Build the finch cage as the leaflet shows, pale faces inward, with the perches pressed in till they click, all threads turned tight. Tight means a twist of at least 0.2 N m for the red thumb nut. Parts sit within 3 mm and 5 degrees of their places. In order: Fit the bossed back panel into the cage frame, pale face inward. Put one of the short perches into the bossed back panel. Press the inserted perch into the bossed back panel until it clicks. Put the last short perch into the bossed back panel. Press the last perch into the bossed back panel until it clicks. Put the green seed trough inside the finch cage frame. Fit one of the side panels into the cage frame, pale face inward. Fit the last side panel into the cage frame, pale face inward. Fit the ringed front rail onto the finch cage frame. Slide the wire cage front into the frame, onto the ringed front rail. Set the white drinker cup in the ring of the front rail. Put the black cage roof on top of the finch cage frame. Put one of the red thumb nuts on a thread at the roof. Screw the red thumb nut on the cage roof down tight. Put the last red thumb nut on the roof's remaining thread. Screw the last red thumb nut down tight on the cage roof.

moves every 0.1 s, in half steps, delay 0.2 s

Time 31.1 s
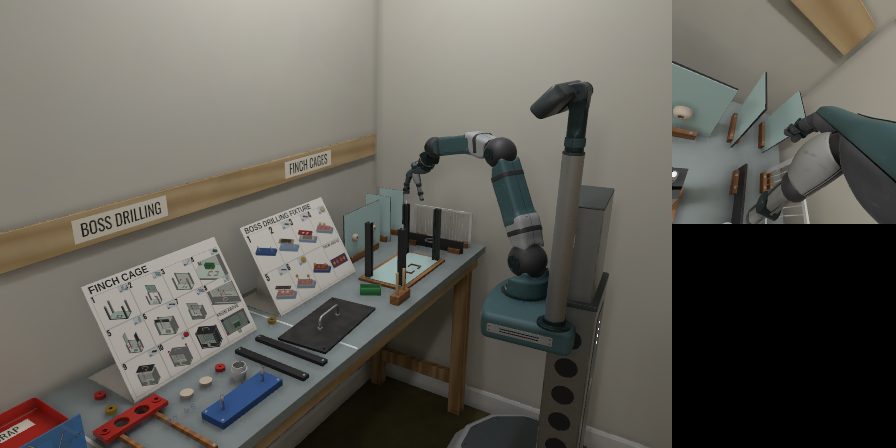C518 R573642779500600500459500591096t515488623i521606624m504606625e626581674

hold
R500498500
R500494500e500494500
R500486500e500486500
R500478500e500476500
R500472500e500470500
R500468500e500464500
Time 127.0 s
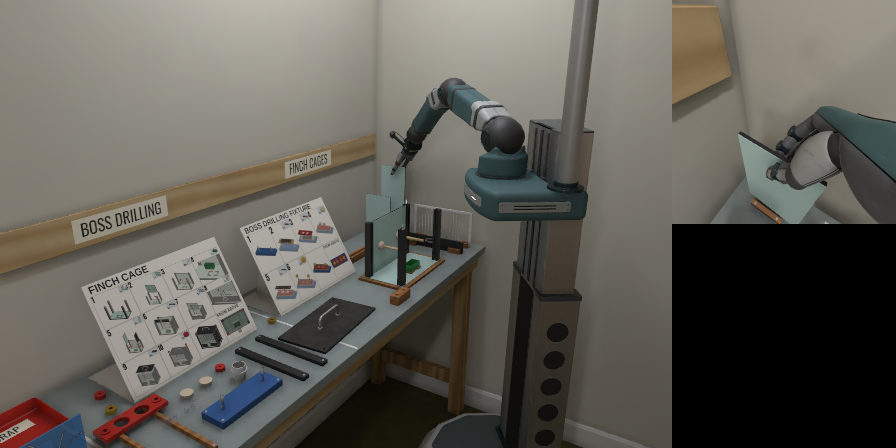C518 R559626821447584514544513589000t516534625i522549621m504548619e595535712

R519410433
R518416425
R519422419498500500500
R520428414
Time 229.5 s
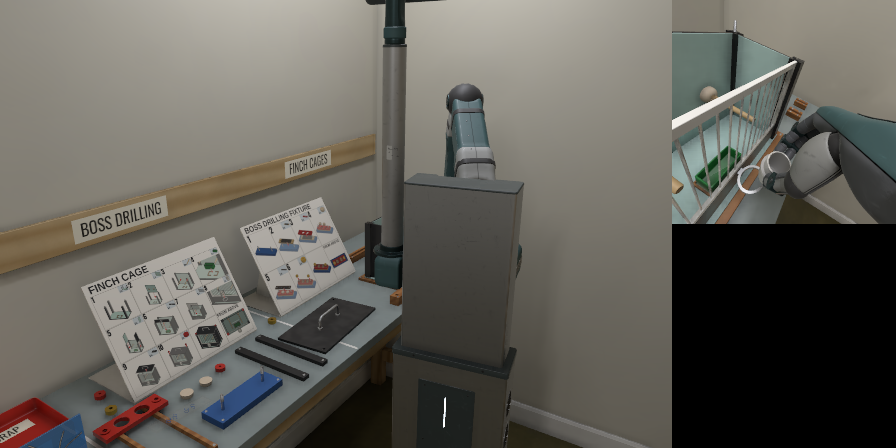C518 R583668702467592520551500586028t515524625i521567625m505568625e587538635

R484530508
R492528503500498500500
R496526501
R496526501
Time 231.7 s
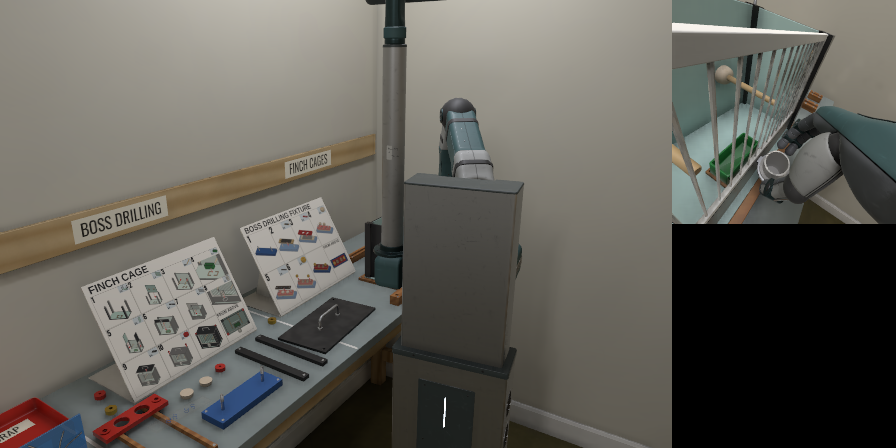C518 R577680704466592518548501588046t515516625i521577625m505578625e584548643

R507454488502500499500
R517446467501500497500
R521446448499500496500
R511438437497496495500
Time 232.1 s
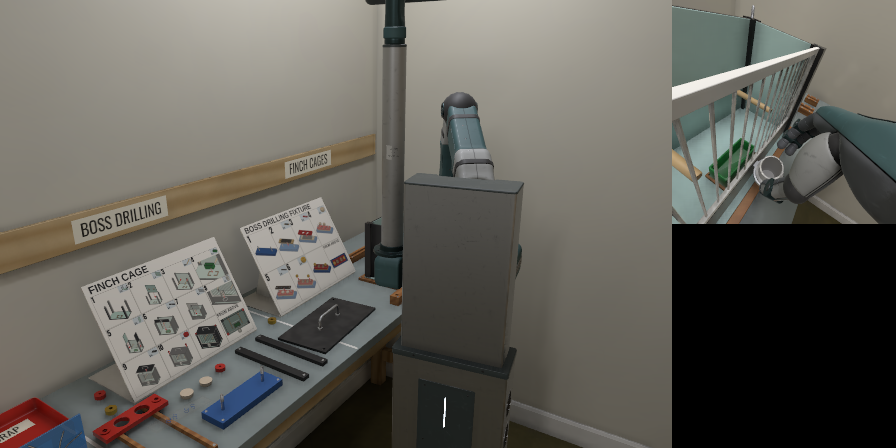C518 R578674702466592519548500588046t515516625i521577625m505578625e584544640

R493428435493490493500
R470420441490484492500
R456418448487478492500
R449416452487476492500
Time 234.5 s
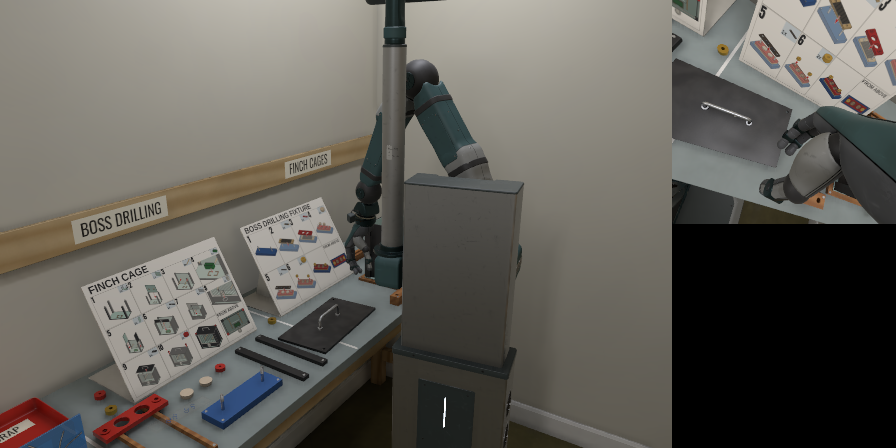C518 R514659629530588462443548567046t515516625i521577625m505578625e550520603

R426542450492464488500
R438536457493470490500
R455526468494478492500
R476514482
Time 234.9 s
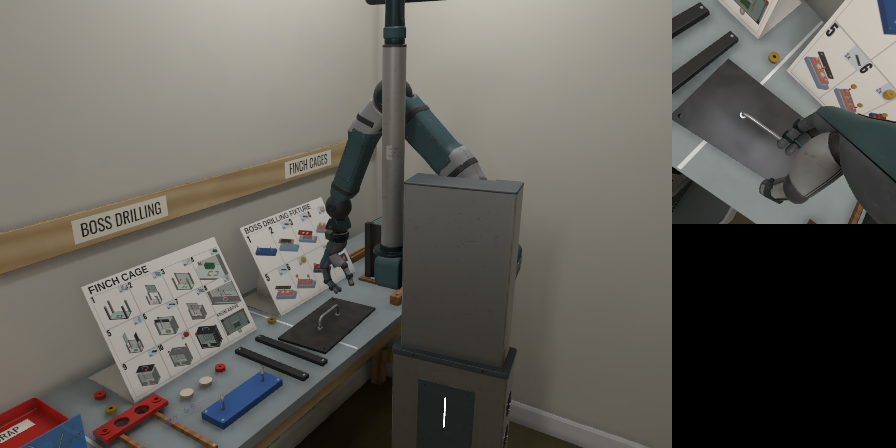C518 R499668619547582467433558547046t515516625i521577625m505578625e534530603

hold
R500500500
hold
R500500500500500500500
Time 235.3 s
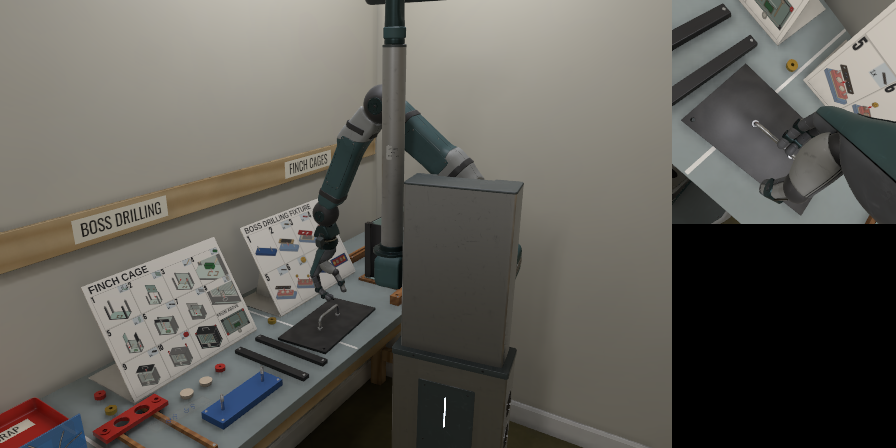C518 R495670615552580469432560541046t515516625i521577625m505578625e528535601

Rt515506500i501511500m499504502
Rt541528493i502533495m499523503
Rt552550477i504554481m499547497
Rt536565461i504548477m500561481
Rt504563455m501545480
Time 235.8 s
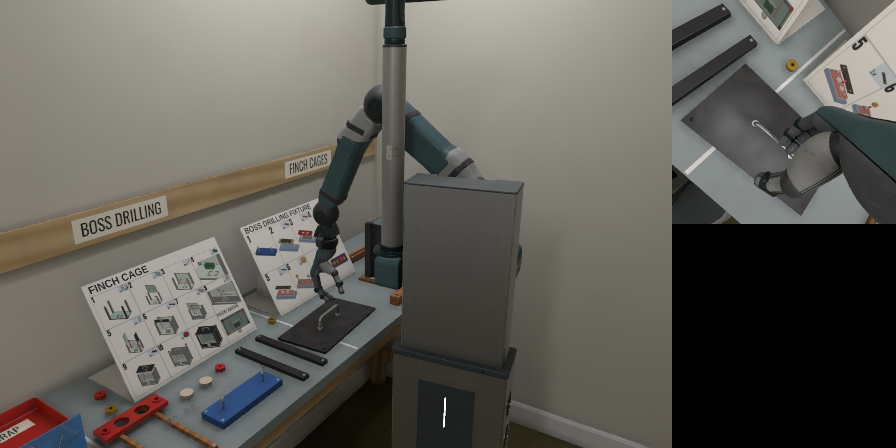C518 R495670615552580469432560541049t533524625i522591625m504585627e528535601

Rt486542469
Rt489516489i501507493m500511490
Rt494503499i500497502m500502497
Rt500499502i498473512m500483509
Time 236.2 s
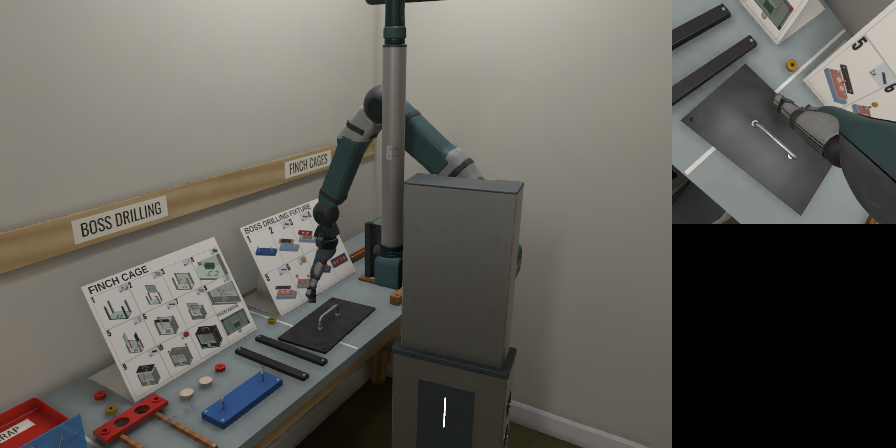C518 R495670616552580469432560541029t566597577i526638603m504646609e528535601

Rt502497503i497451510m500455514
Rt503495503i498452500m501444505
Rt502497502i499469492m501457495
Rt502498501m500479493
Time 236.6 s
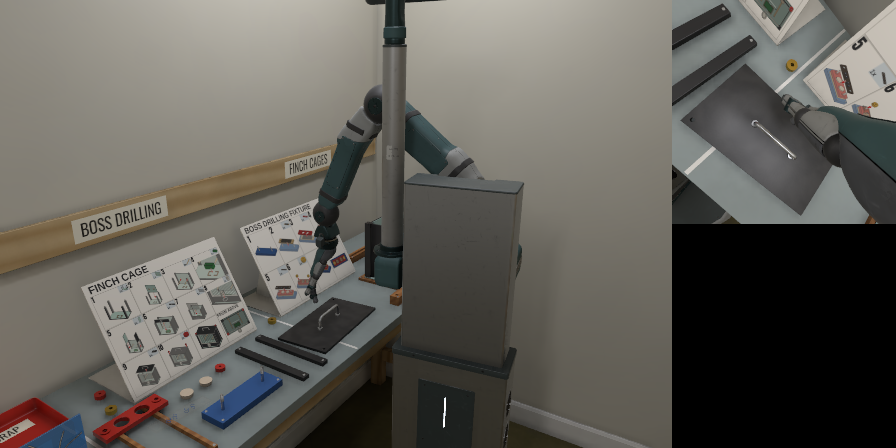C518 R495670616552580469432560541005t562600577i524612613m504628617e528535601

Rm500493496
hold
R500504500m500499499
R497526502
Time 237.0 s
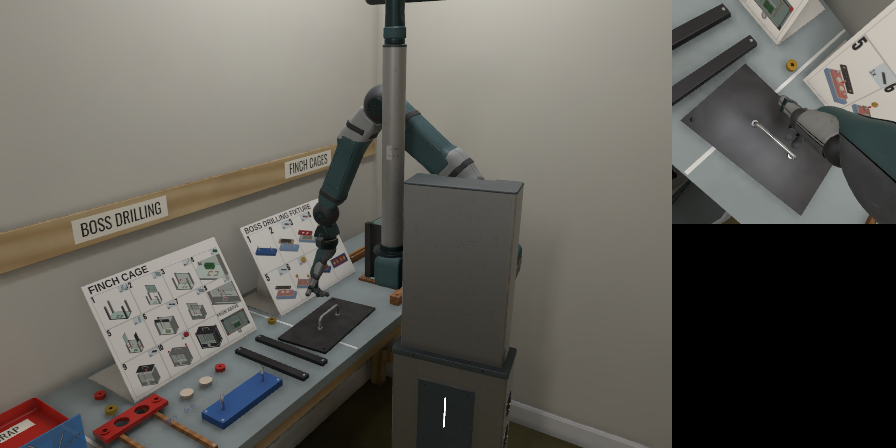C518 R495670616552580469432560541000t564596579i523581605m505585612e528535601

R492548506500498500500
R493558504
R497556502
R502552499
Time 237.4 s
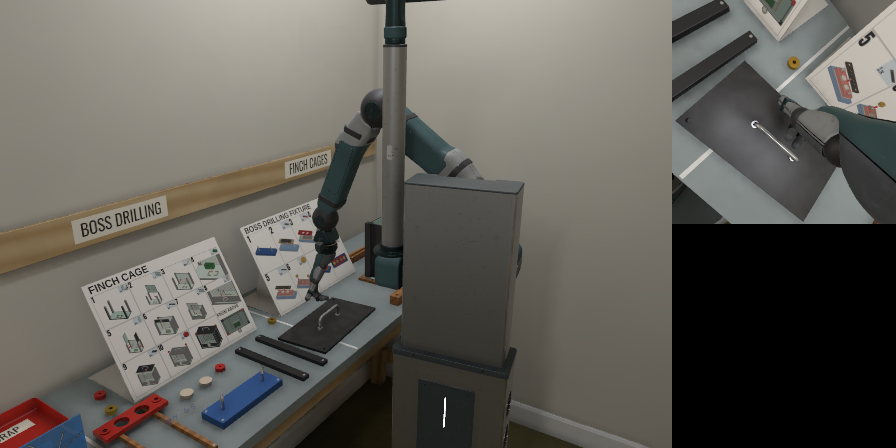C518 R494676616552580469432560541000t564596579i523581605m505584611e525539603

R506546498
R514528493
R523510487
R527500482
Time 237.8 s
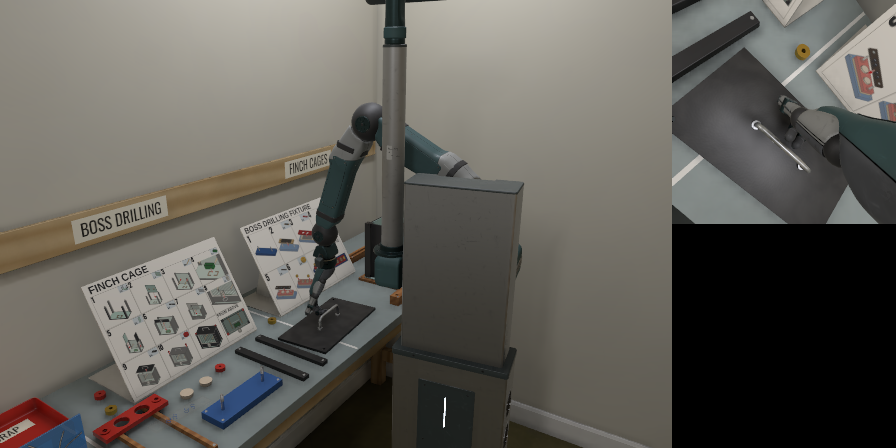C518 R494687616552580469432561540000t564596579i523581605m505584611e520547606

R525500483
R516500492
hold
hold
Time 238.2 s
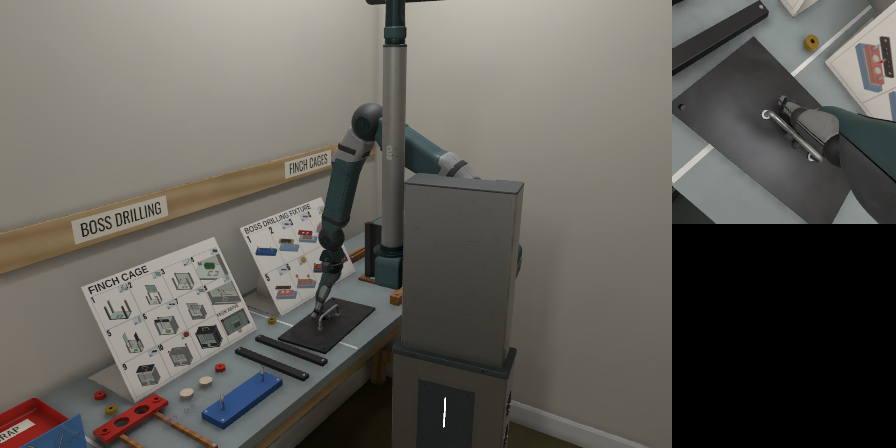C518 R499688613552580469431560541000t564596579i523581605m505584611e520546606

hold
Ri499487493m500485492
hold
Ri500488492m500486492
Ri500490491m500489490
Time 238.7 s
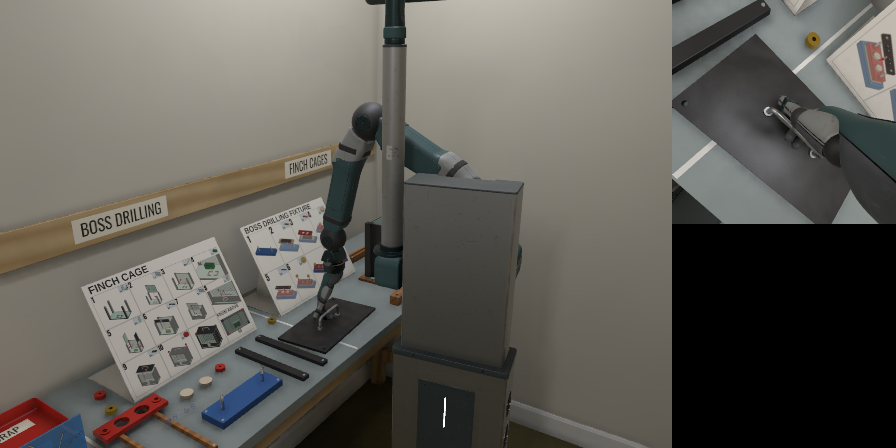C518 R500688613552580469431560541000t564596579i523577604m505580609e520546606

Ri500497498m500497498
Rt498500500i500496497m500496497
Rt498501500i500496496m500496496
Rt496501500i500495495m500495495
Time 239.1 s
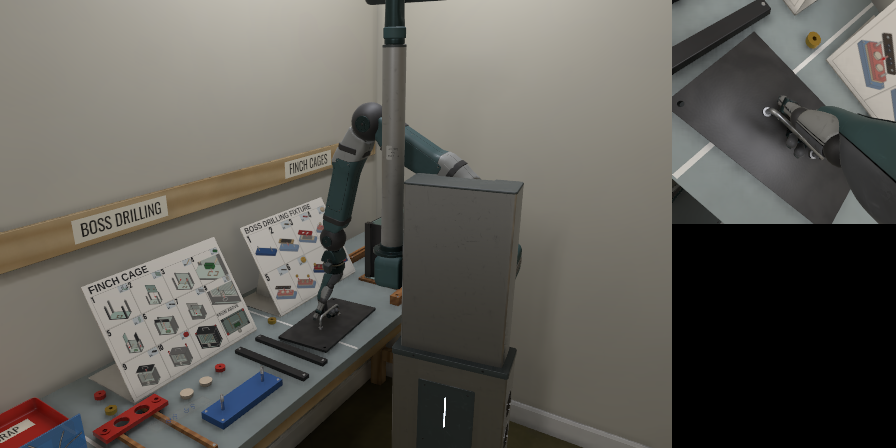C518 R500688613552580469431561540000t564596579i522564594m505564598e520546606

Rt495502499i500496496m500496495
Ri500497497
Rt495502499m500498498
Rm500499498
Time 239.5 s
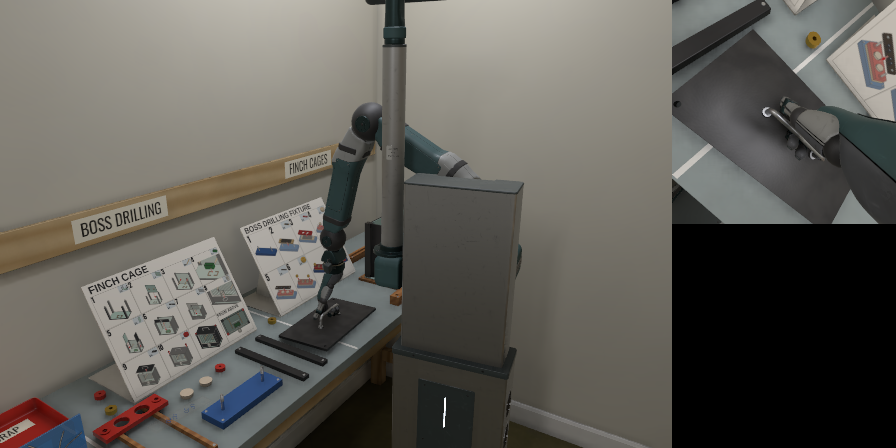C518 R500688613552580469431561540000t560598579i522560591m505560594e520546606

Rt497501499m500499499
R500496500
R500494500t501500500m500500499
R500488500t503499501
R500480500t504499501
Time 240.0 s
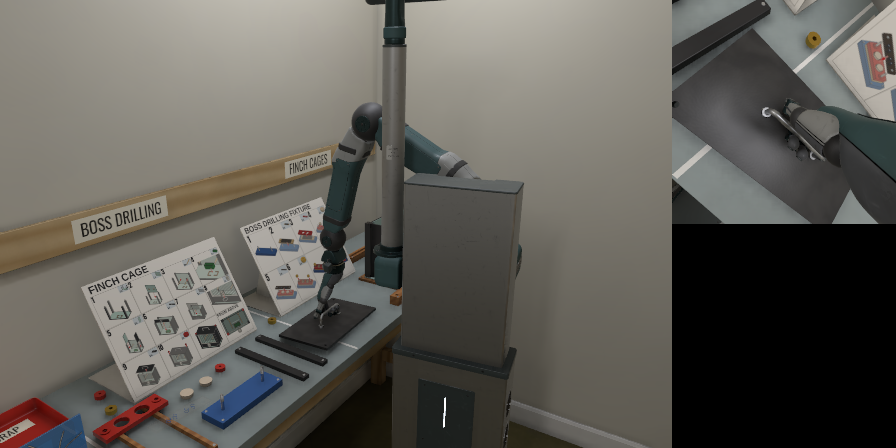C518 R500688613552580469431561540000t554600578i522559589m505558591e520546606

R500466500t504499501
R500452500t503499501
R502438503t502499500
R508428509t502499500
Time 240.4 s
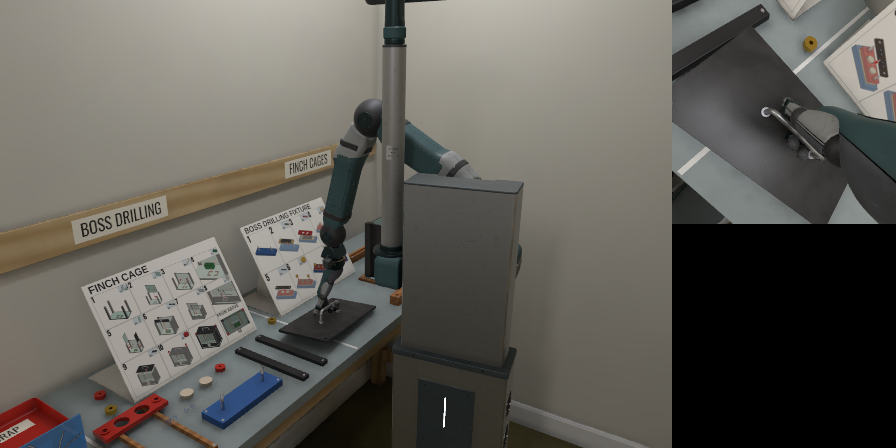C518 R500683613552580469431560540000t559598579i522558589m505558590e524540604

R513418516
R514412522500502500500t502499500
R518408527
R524408532500502500500
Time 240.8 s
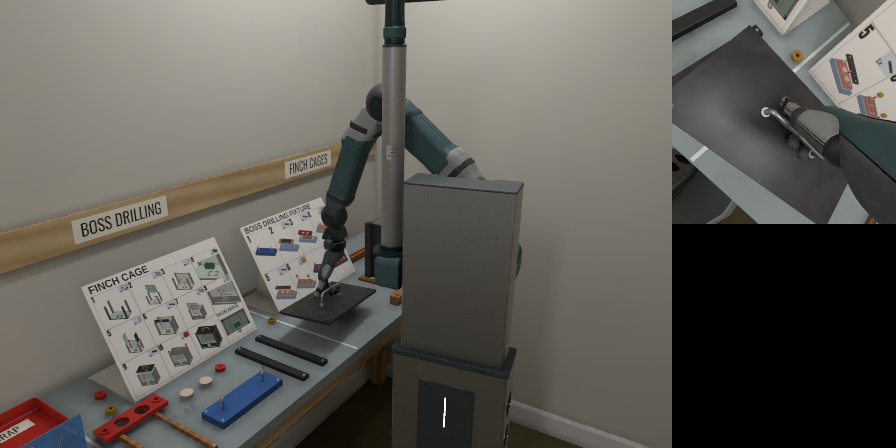C518 R501670615552580469431560541000t561597579i522558589m505558590e531532601

R526408536500502500500
R525408538500502500500
R527408540500502500500
R528410542500502500500
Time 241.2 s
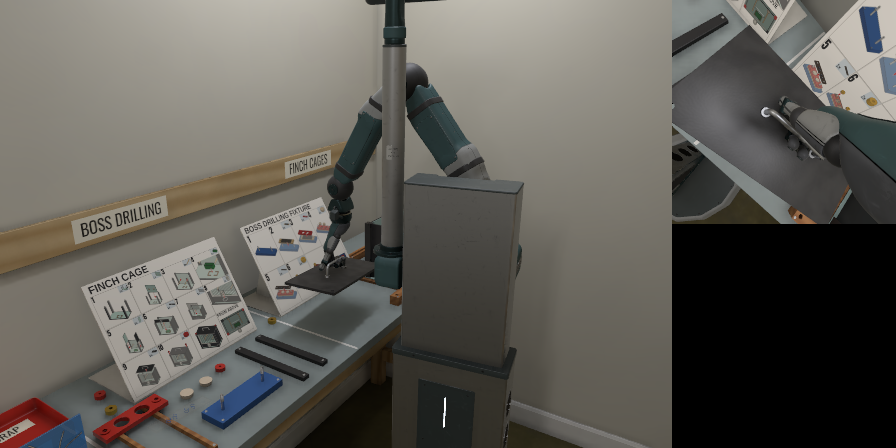C518 R506650621551580469432560542000t563597579i522558589m505558590e545521597

R532414544500502500500
R534420547500504500500
R536428555
R541438562499502498500
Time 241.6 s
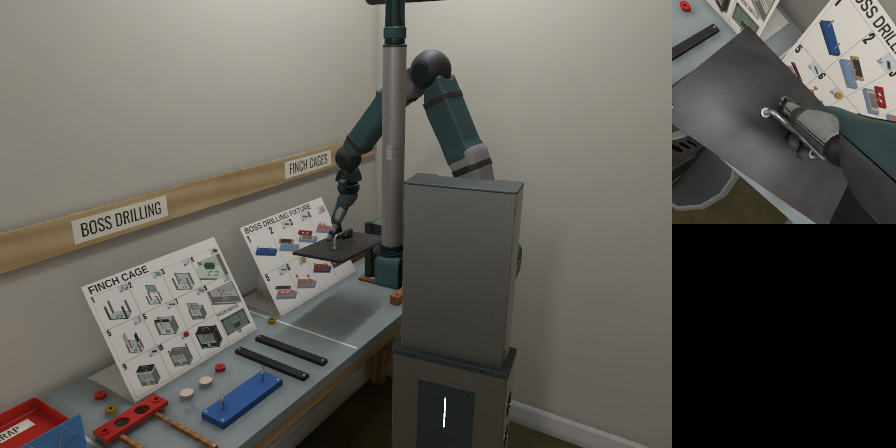C518 R512632630550580468432559543000t563597579i522558589m505558590e557514593

R545450568499504498500
R550464575500504500500
R552478578500504500500
R554488582500504500500
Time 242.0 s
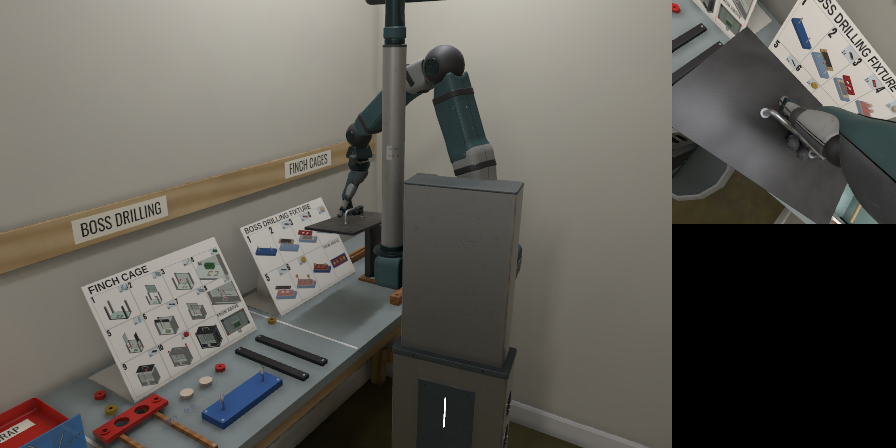C518 R520618643550580466434560545000t563597579i522558589m505558590e564512593

R555496583500504500500
R557502582501504502500
R556506581501504502500
R554506582501504502500
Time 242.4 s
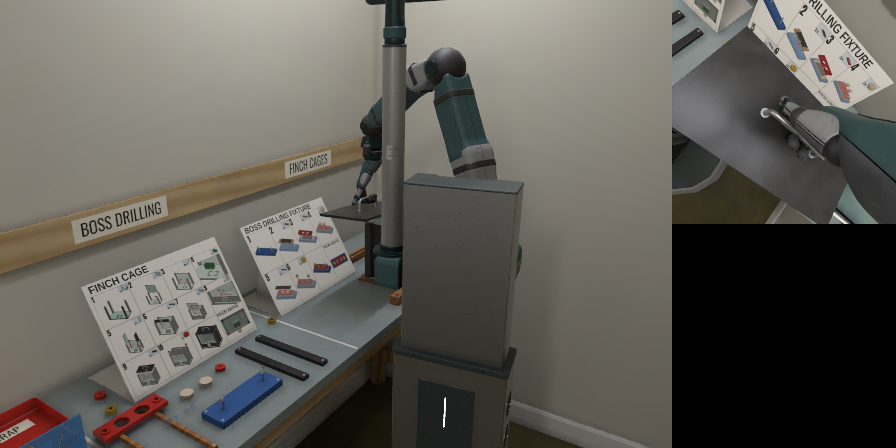C518 R532615660549580464436560547000t563597579i522558589m505558590e566514600

R555506583501504502500
R555506583501506502500
R557506582
R555504583501504502500
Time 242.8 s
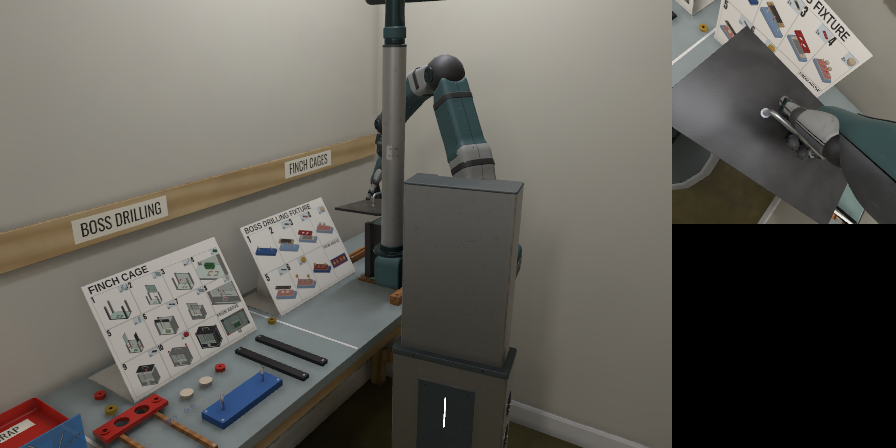C518 R544617677547580463437560549000t563597579i522558589m505558590e567519611

R554504582501504502500
R552506578503504501500
R547506567503504501500
R539502556
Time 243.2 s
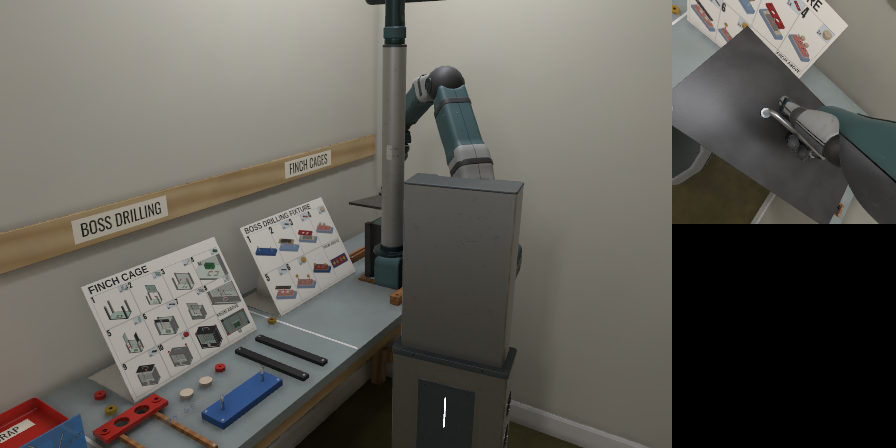C518 R555618695546580461439560552000t563597579i522558589m505558590e570526623

R529500543500502500500
R520500530
R511500517
R504500507
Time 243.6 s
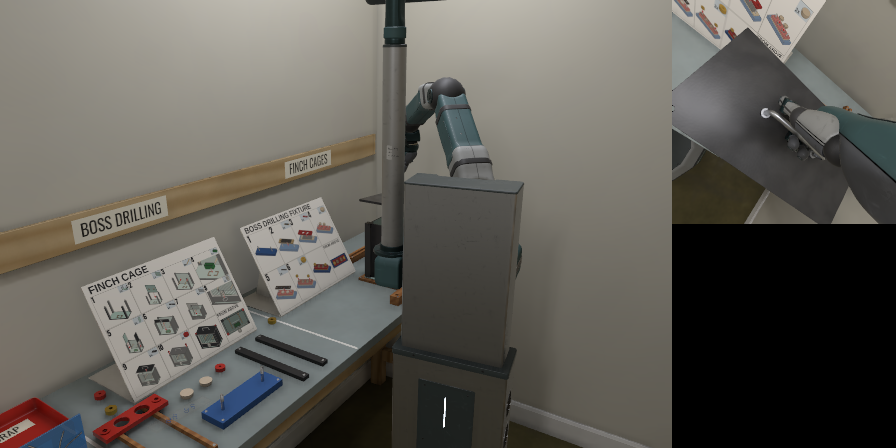C518 R564619707545580460440560553000t563597579i522558589m505558590e573534632

hold
hold
hold
R501498502503498501500
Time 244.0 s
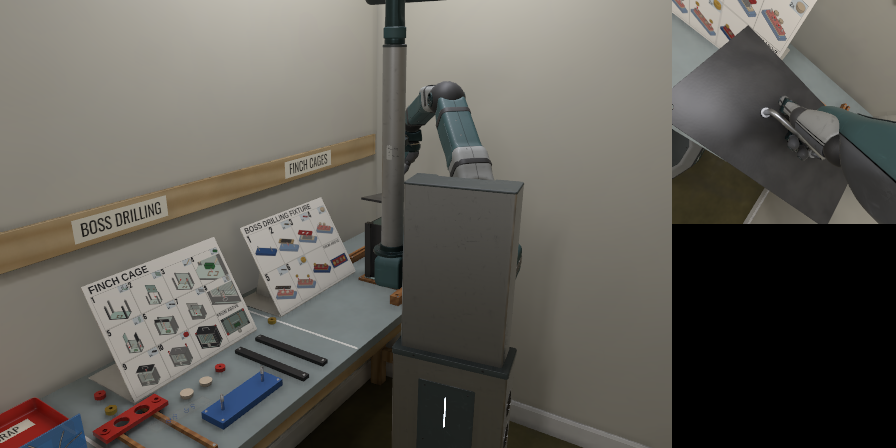C518 R565619710545580460440560553000t563597579i522558589m505558590e574536633

R501498504503496501500
R502502506500494500500
R502508506500494500500
R503514508500494500500
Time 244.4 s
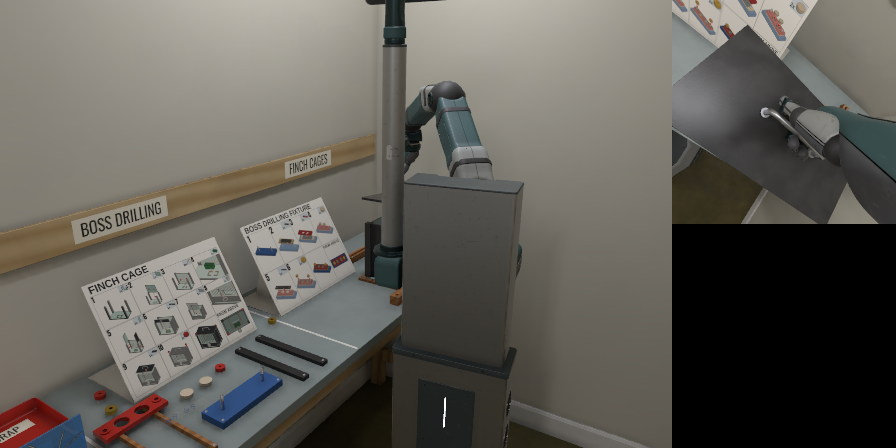C518 R566619710545580462440559553000t563597579i522558589m505558590e574535633

R503516508500494500500
R502518506500494500500
R499520503
R500516500
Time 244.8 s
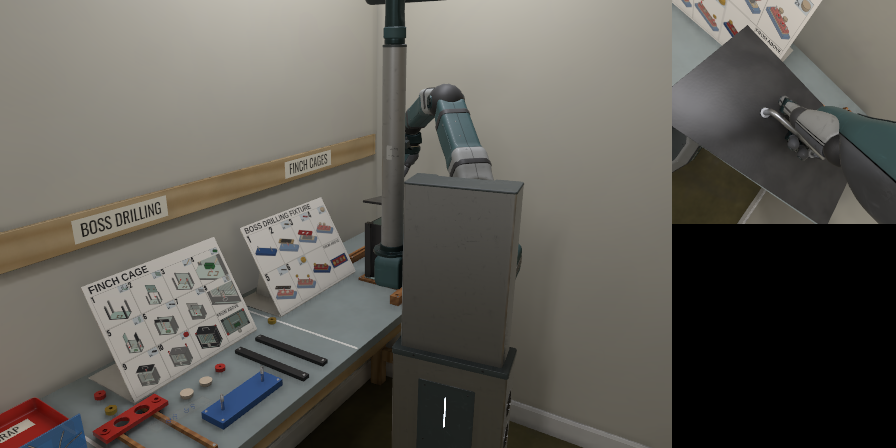C518 R566622712547580463437560550000t563597579i522558589m505558590e574538635

R500510500
R500504500
hold
hold
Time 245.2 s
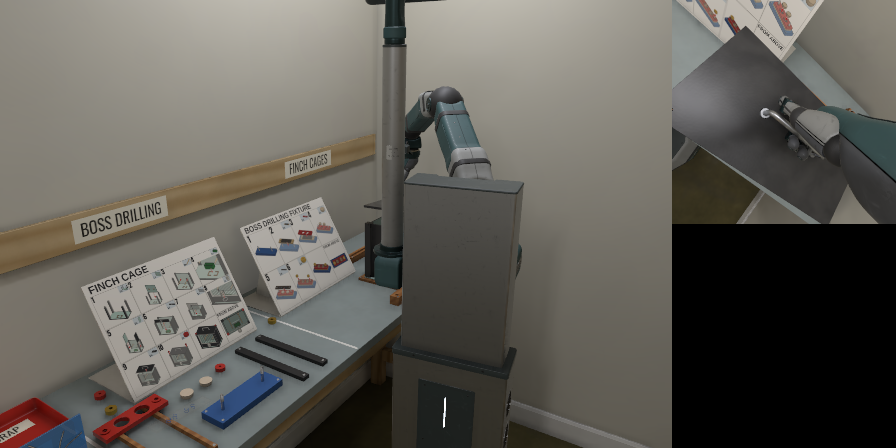C518 R566626712548580464437560549000t563597579i522558589m505558590e573539636

hold
R500500500
R500502500
R500504500
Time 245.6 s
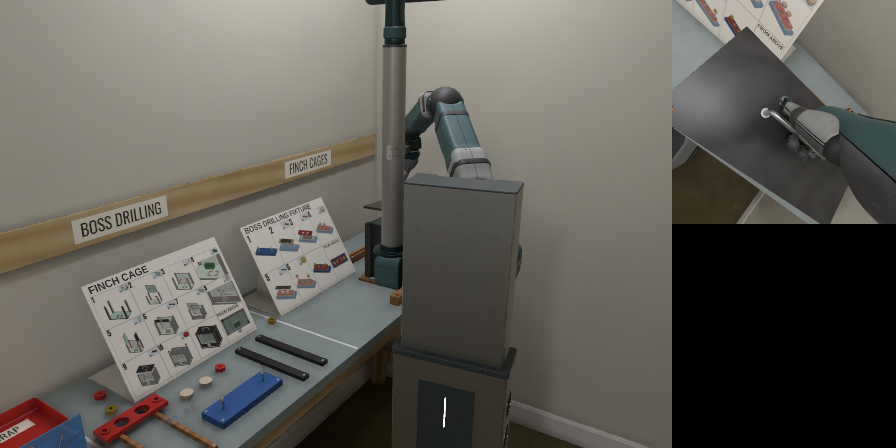C518 R566626712548580464437560549000t563597579i522558589m505558590e573539636

R502504499501502502500
R502506499
R500508500
R500510500
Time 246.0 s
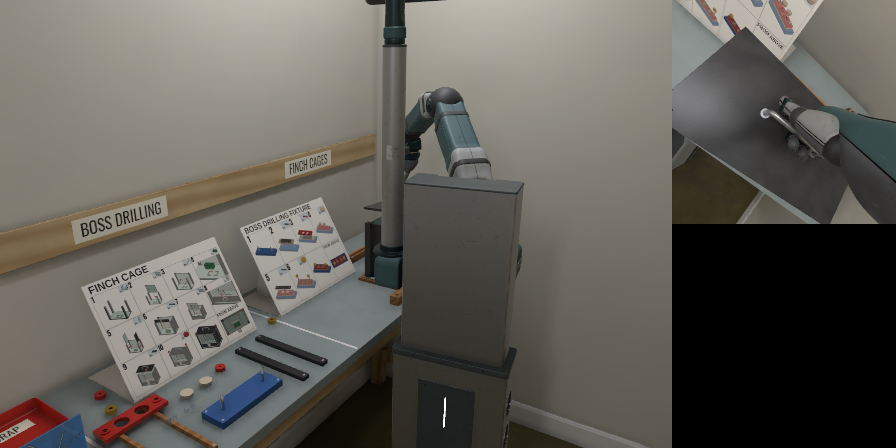C518 R566627712547580464437560549000t563597579i522558589m505558590e573540637

R500510500
R499508498
R499506498
hold
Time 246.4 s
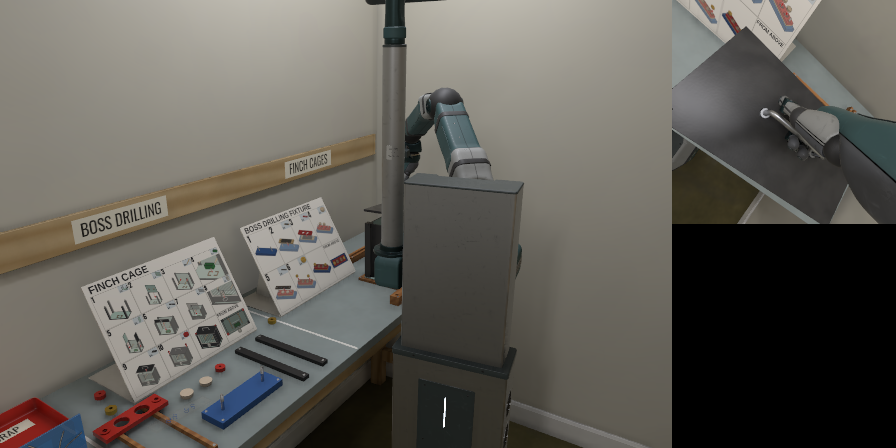C518 R566629712547580463437560550000t563597579i522558589m505558590e573540637

R500502500
hold
hold
hold
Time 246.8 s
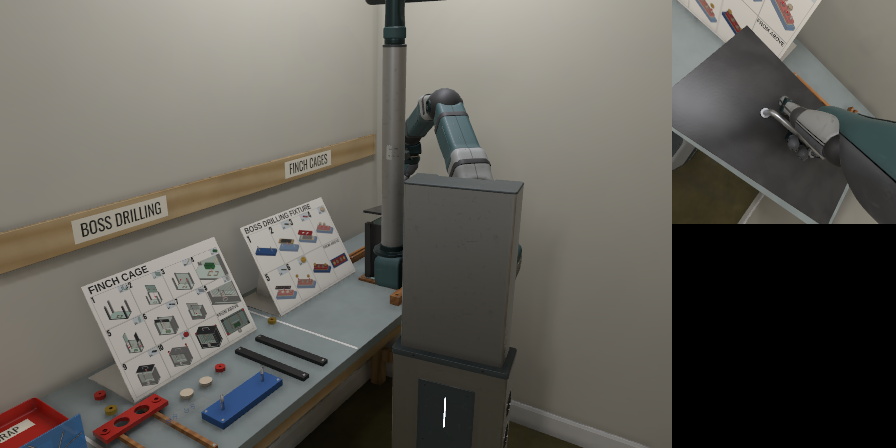C518 R566631712547580464437560550000t563597579i522558589m505558590e573541637

R500500500
R502502499
R501504497
R501506497
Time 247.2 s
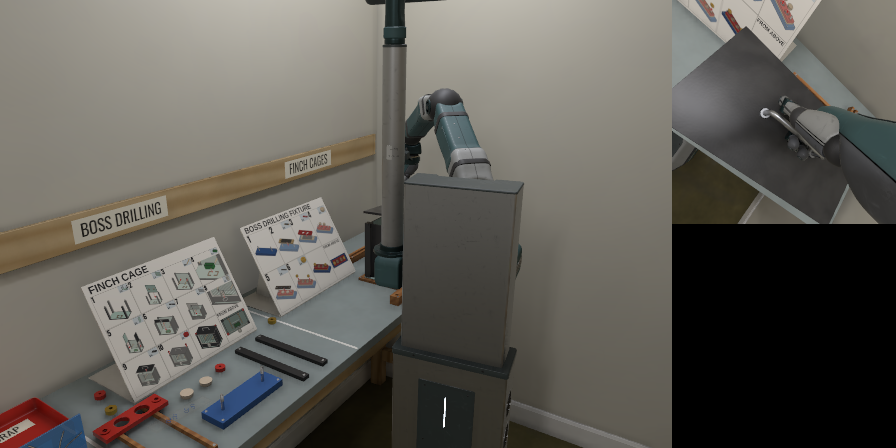C518 R566631712547580464437560550000t563597579i522558589m505558590e573541637

R501508497
R501508497
R502506499
hold
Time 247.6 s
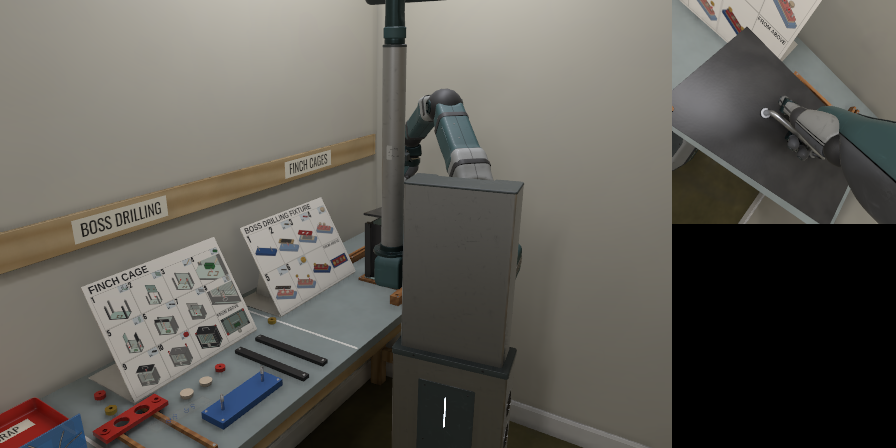C518 R566633712547580463437560550000t563597579i522558589m505558590e573541638

R502500499
hold
hold
hold
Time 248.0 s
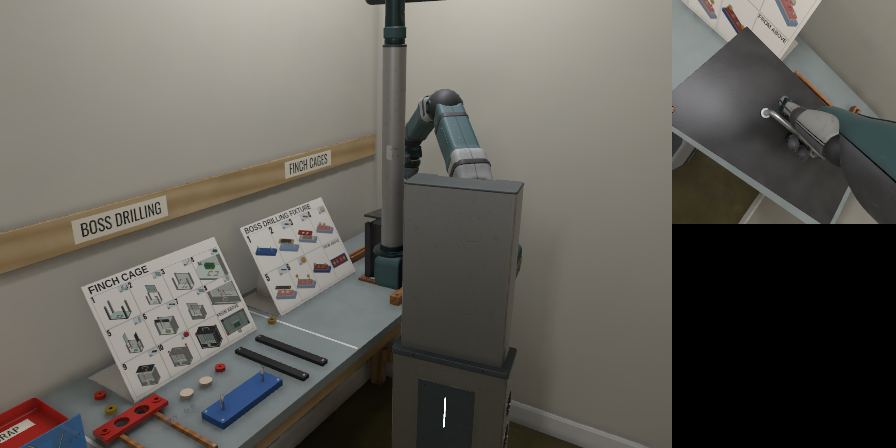C518 R567634712547580464437560550000t563597579i522558589m505558590e573541638

R497500499
hold
R499502498
R499504498
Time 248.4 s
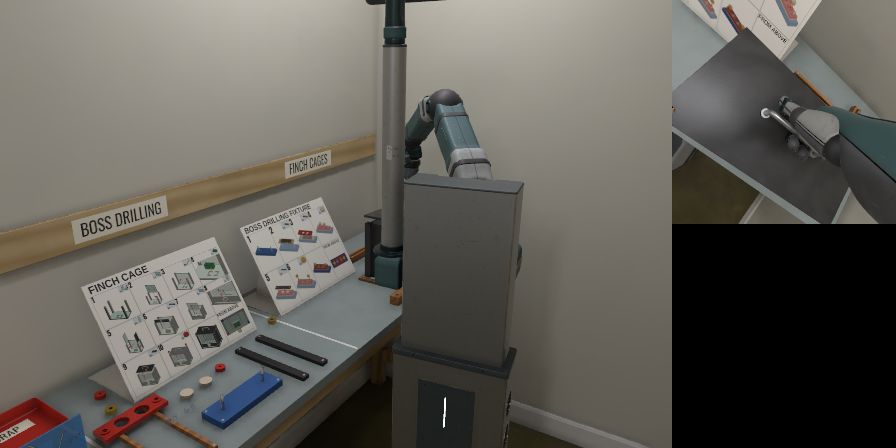C518 R566634712547580464437560550000t563597579i522558589m505558590e573541638

R498506497
R498506497
R498504497
R499504498
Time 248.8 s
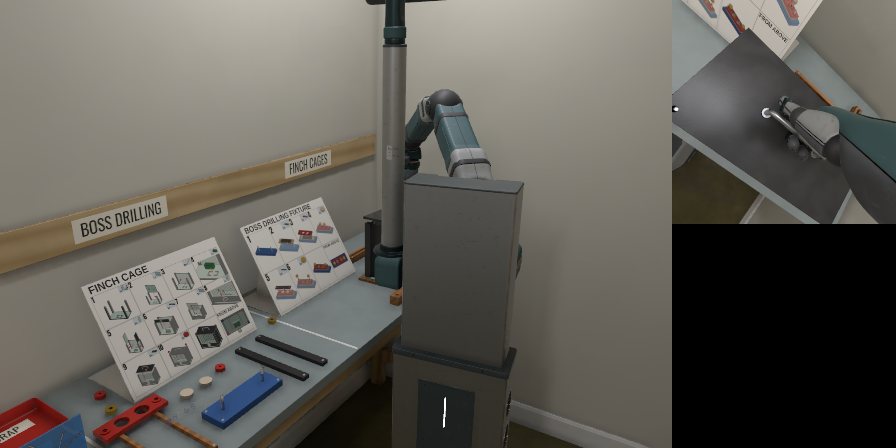C518 R566635711547580463437560550000t563597579i522558589m505558590e573541638

R499502498
hold
hold
hold
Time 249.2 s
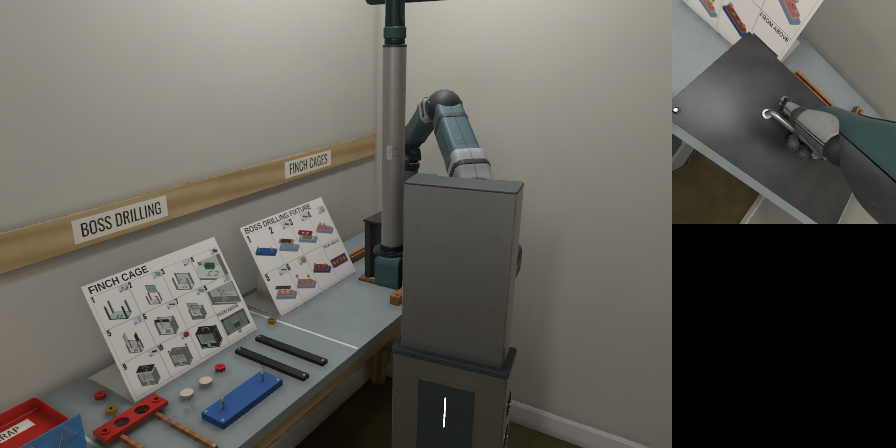C518 R566636711547580463437560550000t563597579i522558589m505558590e573541638

R503496498500498500500t501500500i500501502m500501502
R506492498500494500500t501499500i500508508m500509511
R506488498500492500500i500515513m500519517
R504488499500492500500t501499500i500515512m500519514
R502492499i501516508m500517508
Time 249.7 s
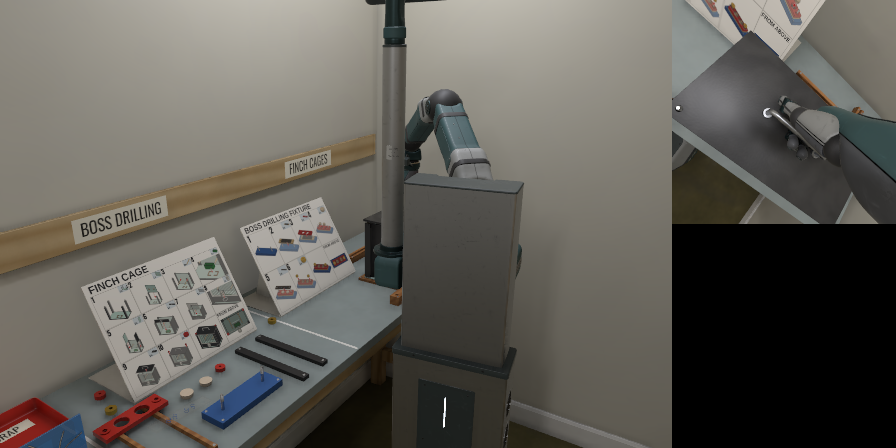C518 R566636711548580464436560549000t563596579i523561592m505560594e573541638

Ri501513504m500510505
R500498500i501510502
Ri500501500
Ri500496499
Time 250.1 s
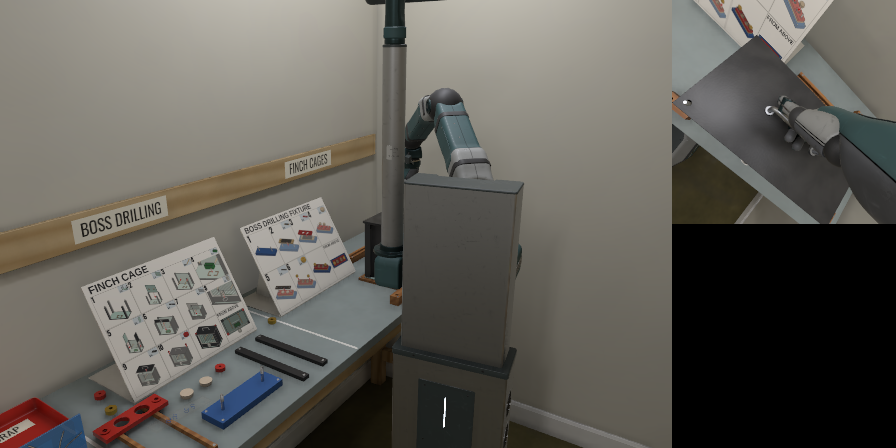C518 R567634711549580466435560546000t564596579i523581606m505582610e573540637

hold
hold
hold
E505500
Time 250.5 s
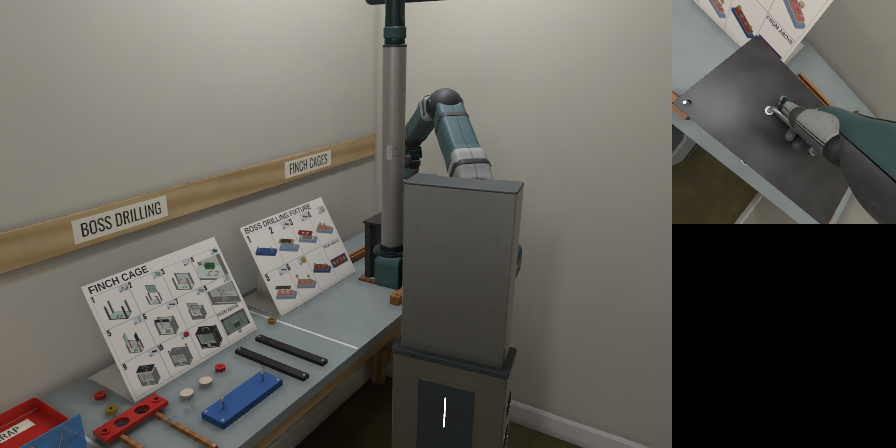C518 R567634711549580466435560546000t564596579i523581605m505584611e573540637

E519500
E542500
E570500
E597500
E621499
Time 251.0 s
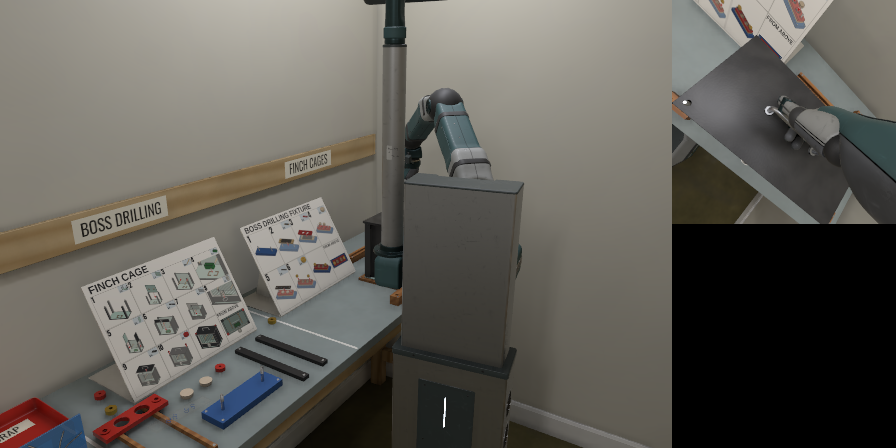C518 R567634711549580466435560546000t564596579i523581605m505584611e573540637

E642499
E659499
E671499
R500500500498500500500 E679499
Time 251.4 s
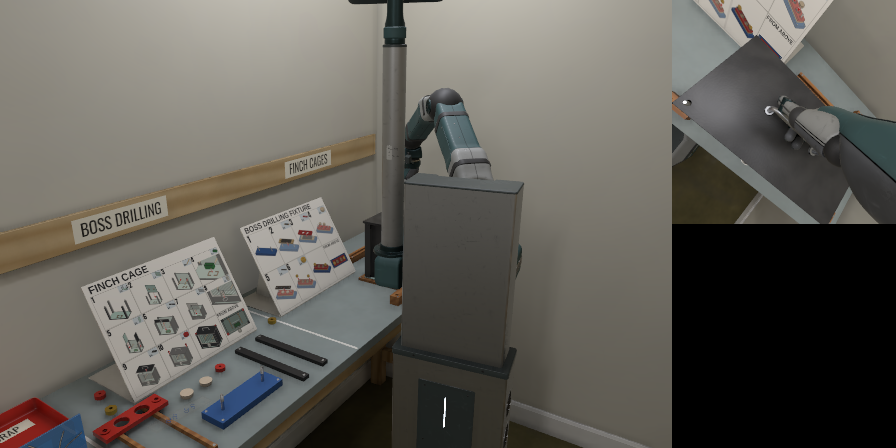C518 R567634711549580466435560546000t564596579i523581605m505584611e573540637

E680499
E675500
E666500
E652500
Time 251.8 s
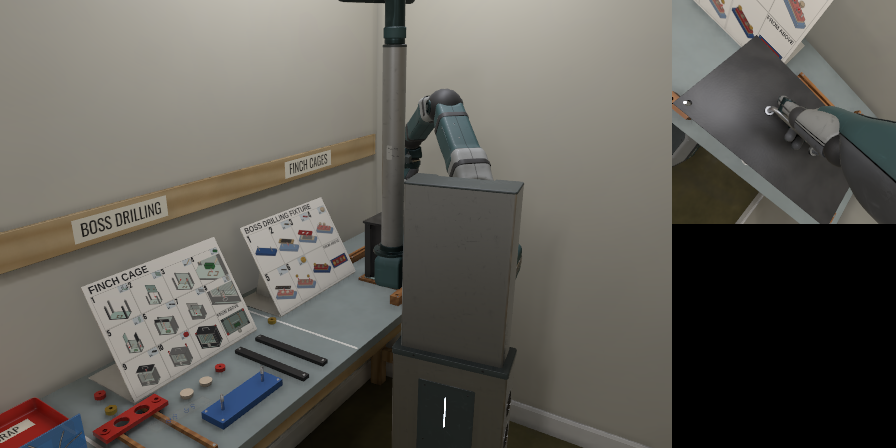C518 R567634711549580465435560546000t564596579i523581605m505584611e573541638

E633499
E610499
E584499
E555500
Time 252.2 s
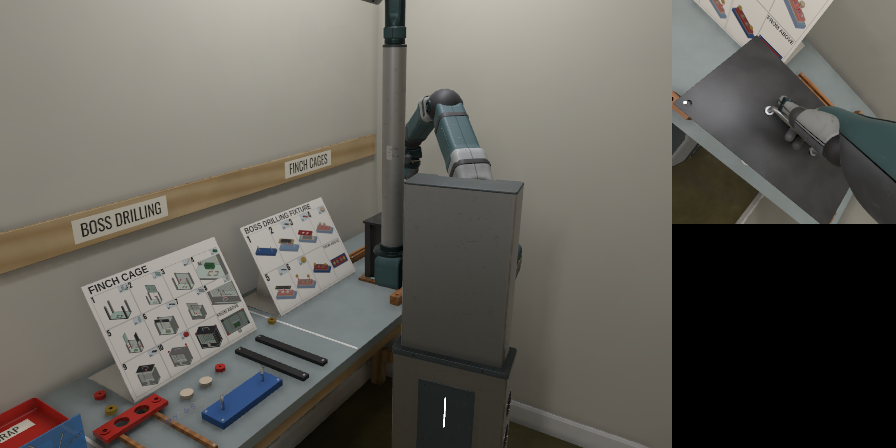C518 R567634711549580465435560546000t564596579i523581605m505584611e573541638

hold
hold
hold
hold
